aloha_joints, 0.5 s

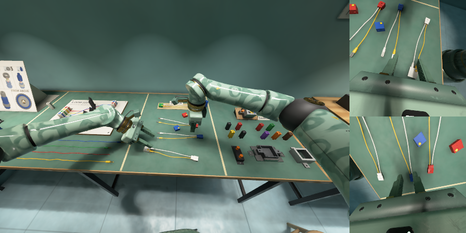R joints 88 30 -82 93 -138 113 125, 523 -129 89, 0 0 -100, 98 -18 0, 26. L joints 84 40 -94 90 136 -58 127, 499 69 47, -12 -71 -70, -99 17 1, 50. Torso joints 269. Base. Camera 176 -9 507, 71 -7 -70, -10 -99 0
[1.466, 0.690, -1.649, 1.567, 2.380, -1.016, 2.217, 0.46, 1.535, 0.517, -1.427, 1.627, -2.407, 1.977, 2.190, 0.24, 0.269, 0.000, 0.000, 0.000]

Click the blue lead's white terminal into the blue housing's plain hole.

[1.560, 0.479, -1.737, 1.451, 2.217, -0.760, 2.491, 0.46, 1.543, 0.611, -1.436, 1.573, -2.367, 1.934, 2.019, 0.24, 0.269, 0.000, 0.000, 0.000]
